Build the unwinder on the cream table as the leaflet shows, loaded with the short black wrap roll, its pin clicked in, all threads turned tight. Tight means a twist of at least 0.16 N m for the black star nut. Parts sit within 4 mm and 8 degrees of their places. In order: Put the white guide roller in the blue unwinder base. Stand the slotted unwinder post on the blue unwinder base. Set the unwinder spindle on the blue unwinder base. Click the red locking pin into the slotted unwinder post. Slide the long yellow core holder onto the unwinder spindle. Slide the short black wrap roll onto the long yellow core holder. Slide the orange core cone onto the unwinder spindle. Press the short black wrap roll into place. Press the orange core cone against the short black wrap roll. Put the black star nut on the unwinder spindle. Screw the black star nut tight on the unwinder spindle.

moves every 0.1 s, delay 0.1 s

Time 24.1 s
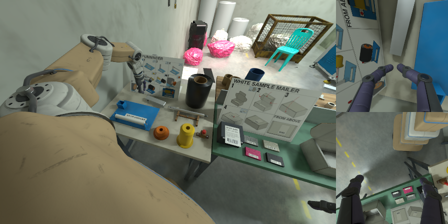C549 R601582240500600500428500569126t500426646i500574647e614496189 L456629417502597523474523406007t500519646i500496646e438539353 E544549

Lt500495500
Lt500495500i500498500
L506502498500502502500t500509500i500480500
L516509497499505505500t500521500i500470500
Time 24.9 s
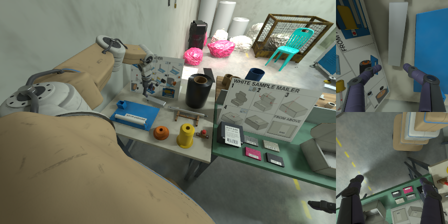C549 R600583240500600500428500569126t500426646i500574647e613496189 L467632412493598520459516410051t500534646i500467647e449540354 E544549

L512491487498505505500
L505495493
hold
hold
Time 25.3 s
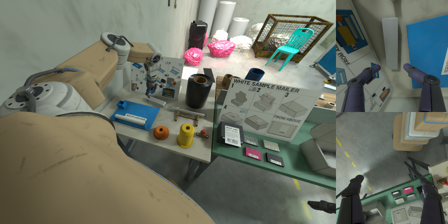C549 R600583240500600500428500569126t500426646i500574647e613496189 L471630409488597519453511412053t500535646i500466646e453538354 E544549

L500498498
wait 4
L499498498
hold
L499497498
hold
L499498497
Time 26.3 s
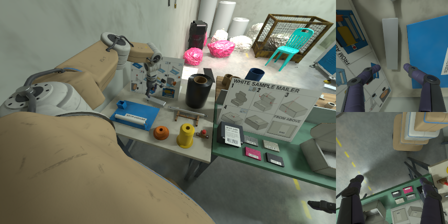C549 R600583240500600500428500569126t500426646i500574647e613496189 L471630409488598518453511412053t500535646i500466646e454538354 E544549

hold
L499501499
L498511501500500501500
L497523502
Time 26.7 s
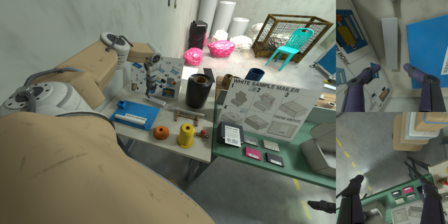C549 R600583240500600500428500569126t500426646i500574647e613496189 L471630409488598518453511412053t500535646i500466646e453539354 E544549

L496531503
L495532504
L496527503
L497520502
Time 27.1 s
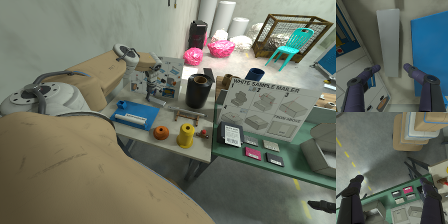C549 R600583240500600500428500569126t500426646i500574647e613496189 L469642410487598518453510412053t500535646i500466646e460548353 E544549

L499509501
L499501499
hold
hold
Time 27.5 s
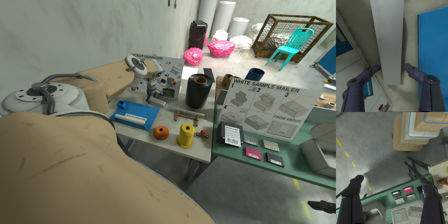C549 R600583240500600500428500569126t500426646i500574647e613496189 L469648412487597518453510412053t500535646i500466646e465555350 E544549

hold
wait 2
L500497496
hold
hold
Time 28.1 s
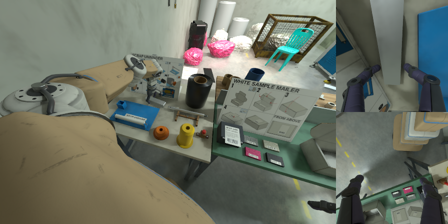C549 R600583240500600500428500569126t500426646i500574647e613496189 L469648412487597518453510412053t500535646i500466646e465555351 E544549

hold
Lt500495500i500505500
hold
Lt500495500i500505500
Lt500495500i500505500
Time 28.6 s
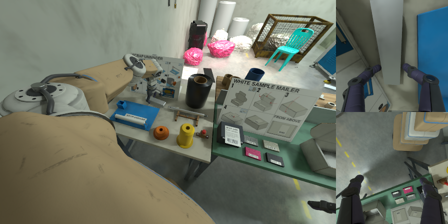C549 R600583240500600500428500569126t500426646i500574647e613496189 L469648412487597518453510412046t500531646i500469647e464554351 E544549

Lt500495500i500505500
Lt500495500i500505500
Lt500495500i500499500
Lt500494498i500510497
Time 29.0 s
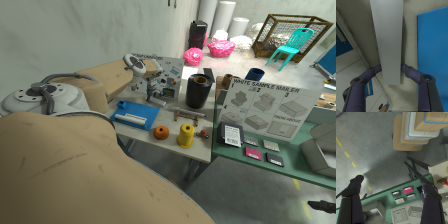C549 R600583240500600500428500569126t500426646i500574647e613496189 L469648412487597518453510412038t500526646i500472647e464554351 E544549

Lt500484494i500525491
Lt500475489i500539482
L499495497t500474489i500539482
L499483497t500474489i500539482
L499471498
L499462498
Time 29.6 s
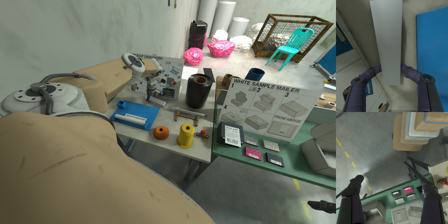C549 R600583240500600500428500569126t500426646i500574647e613496189 L469646411487597518453510412034t500524645i500474646e463552351 E544549

L500459497500500499500e487470505
L500460497499500497500e488473504
L499463498498500496500e492479503
L498473498497500495500e495487500
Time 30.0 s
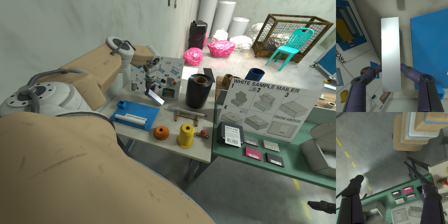C549 R600583240500600500428500569126t500426646i500574647e613496189 L469631411488598518453511412033t500524645i500474646e455540354 E544549

L499479498496501493500
L499483498496501493500
L499484498497501493500
L499485498497501494500
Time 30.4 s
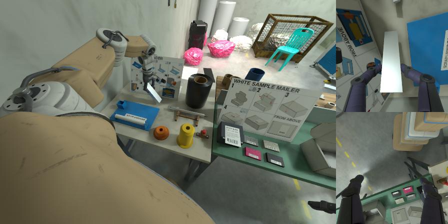C549 R600582240500600500428500569126t500426646i500574647e613496189 L469623412497599514453511412033t500524645i500474646e452535354 E544549

L499485498496501494500
L499485498496500493500
L498486497497500493500
L498486497497501494500
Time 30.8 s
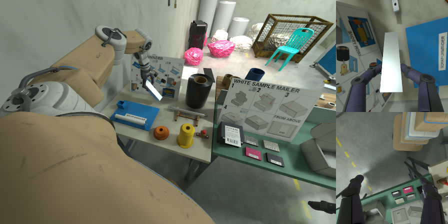C549 R600582240500600500428500569126t500426646i500574647e613496189 L469618412506599508453510412033t500524645i500474646e452534354 E544549

L499487497497501495500
hold
L500495497
L500496497500500499500
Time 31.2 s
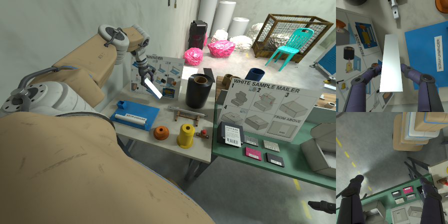C549 R600582240500600500428500569126t500426646i500574647e613496189 L468614412513599505453510412033t500524645i500474646e454534354 E544549

hold
hold
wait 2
L500497496
L500497495
